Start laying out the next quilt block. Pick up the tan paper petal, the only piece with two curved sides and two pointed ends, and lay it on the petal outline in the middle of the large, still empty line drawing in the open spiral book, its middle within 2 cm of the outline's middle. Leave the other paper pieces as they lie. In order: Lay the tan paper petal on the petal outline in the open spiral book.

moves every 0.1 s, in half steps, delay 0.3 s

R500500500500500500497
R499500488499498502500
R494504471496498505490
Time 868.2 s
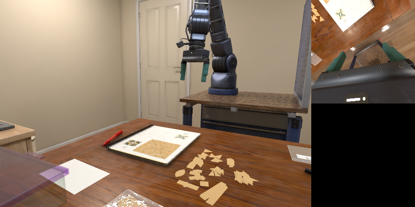C510 R540513464489599492439499579110e574370557

R489508444491496509500
R481516418485494513482
R477522394483492518500
R473528373479490521491
R472532361476490522500e501542403
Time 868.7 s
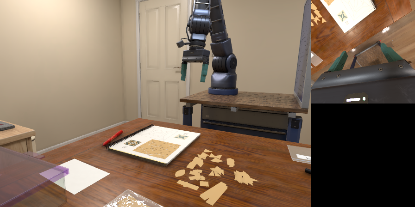C510 R539514461487599491438499578100e573371555

R468536355476488522492e507546395
R469538353476488522500
R469542353477488520491
R471544354477488520500
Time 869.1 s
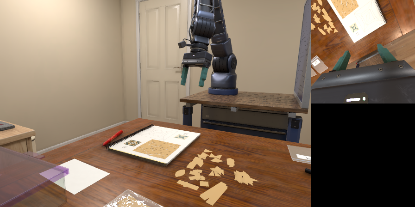C510 R535518443478596481434500575082e571376544

R470548356478488518492
R470550356480488519500
R469552358481488518493
R469554358481488518500e551584376
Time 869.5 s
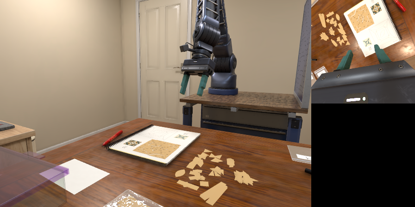C510 R530524421470590468430502571065e573384527

R468558359483488517500e553592377
R470560360484488515500
R470564360484488515500
R472564370485488513500
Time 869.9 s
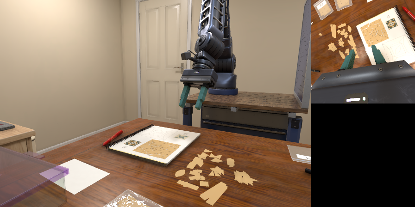C510 R526531400464583458425502567050e577396510

R476564381488490512500
R479558402490492511500
R483548424491494509500
R489534448
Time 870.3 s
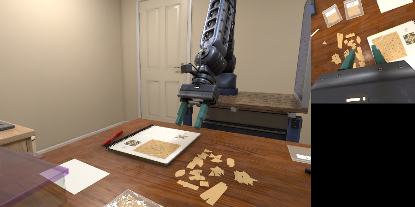C510 R521541379461577449421501562050e583411492

hold
R497508488
hold
hold
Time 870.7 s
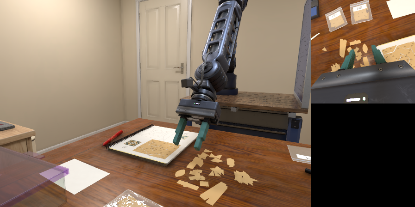C510 R518549366460573444419500559050e588424482

hold
R496502498500500500485
R487514490
R477530483
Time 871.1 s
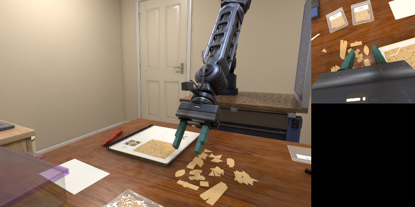C510 R518550364460572444419500558050e589426480

R476544480
R480550482500498500500
R486538487
hold
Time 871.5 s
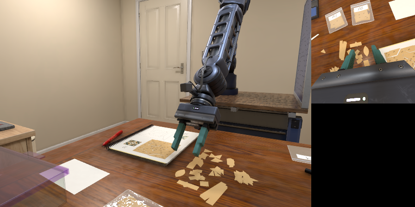C510 R517552363459572444419500558040e587428480

hold
R500502500500500500495
R500500500
hold
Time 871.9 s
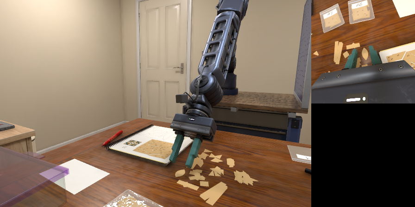C510 R514558361460572443418500558035e584434477

hold
R500502500
R500512500
R500524500
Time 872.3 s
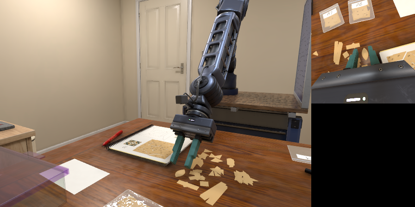C510 R514558361460572443418500558030e584435477

R500528500
R500526500
R500516500
hold
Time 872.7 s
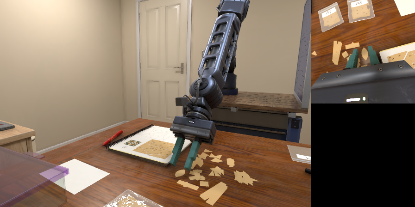C510 R514560361460572443418500558030e585436476

hold
R500502500
hold
hold
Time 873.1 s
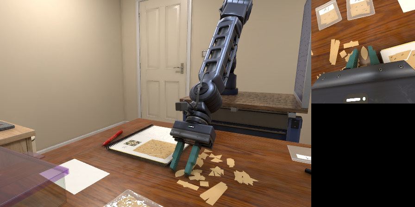C510 R514563361460572443418500558030e587438474

R500502500500500500487
hold
hold
hold
hold
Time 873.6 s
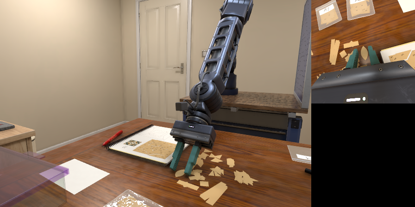C510 R514563361460572443418500558030e588438474

hold
hold
hold
R500502500500500500496
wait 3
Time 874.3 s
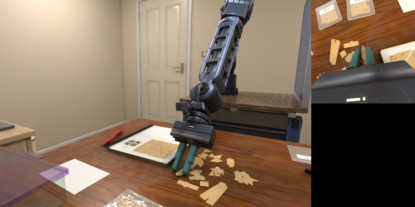C510 R514563361460572443418500558018e588439474

hold
R497502501
hold
hold
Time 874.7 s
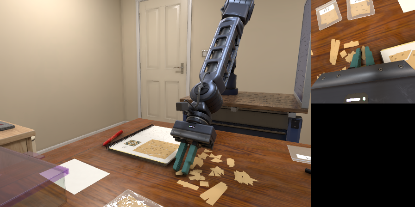C510 R514563361460572443418500558014e589439474

R497494501
R499482502
R497464507
R497450516
R494444537
R492450551
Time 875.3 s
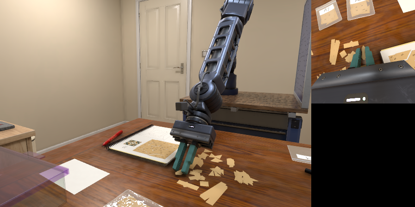C510 R514563361460572443418500558014e588438474

R491464547
hold
hold
hold
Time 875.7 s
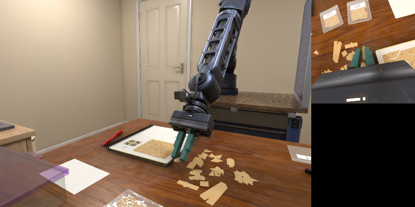C510 R513555365460572443418500558014e588431478

hold
hold
R496494522501508498500
R491488549501516498500
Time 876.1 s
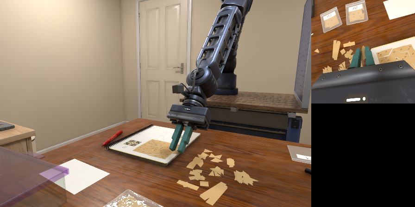C510 R513552369460572443418500558014e590428479

R483480585502526496500
R479476612504534497500
R471474632504542495500
R470476645504546495500
R468482655504550495500
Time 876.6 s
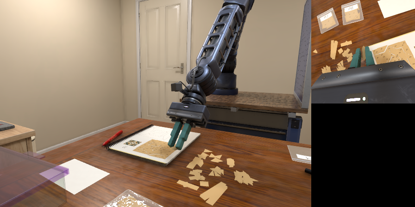C510 R512551374457572446422500563014e594425480

R469488657504550495500
R468498659505550494500
R469508657505550494500
R472524646505546494500
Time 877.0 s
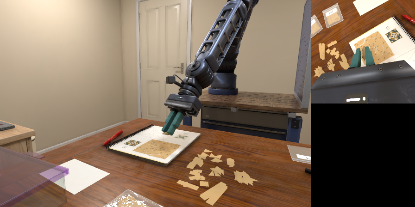C510 R507548395448574458438501578014e602417483

R477538626504542495500
R481550597504534497500
R486554568504526497500
R492550540503518499500
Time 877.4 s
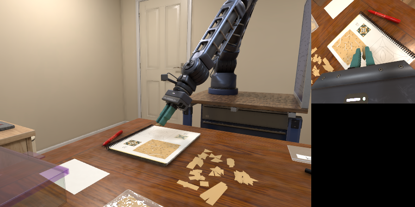C510 R502548418442577473460501591014e605412486

R493542523
R499532511
R500520504500502500514
hold
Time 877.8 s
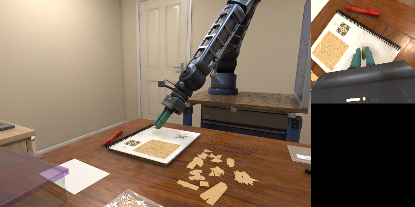C510 R500556431440578484475500597014e606416484

hold
hold
hold
hold
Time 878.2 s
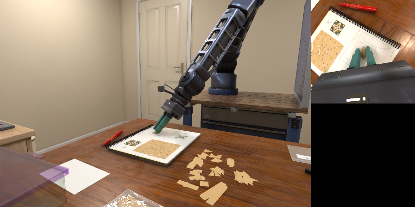C510 R500560432439578486477500597028e607419481

hold
hold
R500498500
R500486500
